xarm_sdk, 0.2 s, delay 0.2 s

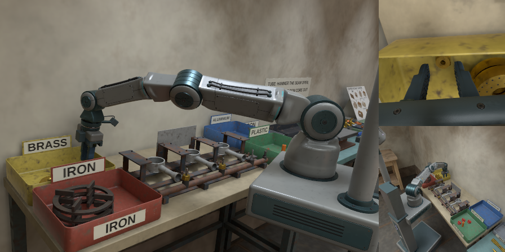R 789 164 16, 13 2 -99, -94 31 -11, 35. Base. Camera -30 960 470, 44 -86 -26, -87 -48 9
arm.set_servo_cartesian([788.6, 164.2, 15.7, -173.4, 3.4, -107.9])
arm.set_gripper_position(270)
base.move(0.0, 0.0, 0.0)

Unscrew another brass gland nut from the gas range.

arm.set_servo_cartesian([744.1, 138.7, 97.7, -174.7, 2.9, -112.2])
arm.set_gripper_position(293)
